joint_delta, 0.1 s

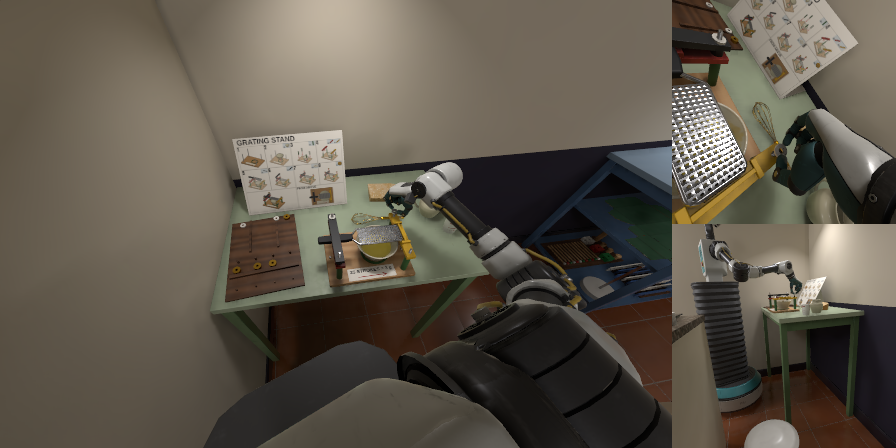R joints 6 54 99 58 -64 -6, 467 -462 988, 0 -1 -100, 97 23 -1, 7, tips 17 30 107, 18 61 108, 7 44 65, -10 42 57, -22 41 52. Torso joints 448. Base. Head -26 49. Camera 61 -40 1548, 59 -28 -75, -43 -90 0

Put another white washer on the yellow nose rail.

R498503500502502501493t500503498i501495498m500500500r500500500l501499501 B500500500
